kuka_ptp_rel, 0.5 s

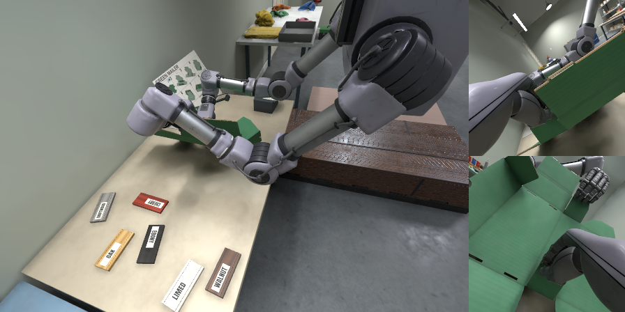R joints 36 1 62 61 -100 -83, 549 -95 95, -8 37 -93, -5 93 37, 0, tips 15 40 124, 21 52 125, 5 51 126, -11 51 123, -29 53 109. L joints 36 -1 94 69 -111 -52, 528 62 271, -6 -41 -91, 4 91 -41, 0, tips 15 -41 124, 21 -54 125, 5 -53 126, -11 -53 122, -30 -56 109. Torso joints 494. Base. Camera 199 642 714, 23 -69 -68, -97 -25 -7

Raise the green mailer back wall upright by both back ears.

R: PTP_REL {A1 1.40, A2 -3.08, A3 -0.93, A4 -9.13, A5 -0.91, A6 3.45}
L: PTP_REL {A1 0.45, A2 3.38, A3 -8.79, A4 -5.76, A5 -0.64, A6 -7.43}
